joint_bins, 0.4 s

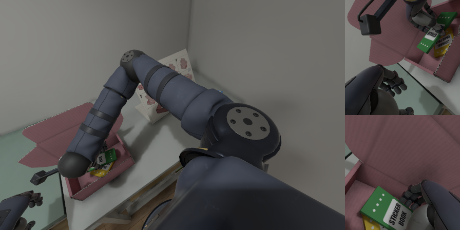R joints 92 17 -117 113 51 -90 133, 472 -61 886, 1 -1 -100, 88 -47 1, 52, tips 14 9 124, 21 76 125, 4 76 125, -12 76 121, -28 71 109. L joints 20 37 -31 136 28 -84 8, 448 147 937, 23 14 -96, -76 64 -9, 34, tips 15 -22 124, 21 -71 125, 4 -71 126, -12 -71 121, -27 -74 109. Torso joints 711. Base. Head -55 50. Camera 94 -63 1419, 37 -53 -76, -82 -57 0

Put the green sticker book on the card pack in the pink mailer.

111 121 112 113 109 140 138 99 128 122 130 128 130 130 128 130 129 128 128 128 128 128 128 129 128 128 129 128 127 128 89 128 128 128 128 128 128 128 128 128 128 128 128 128 128 128 127 128 128 128 128 128
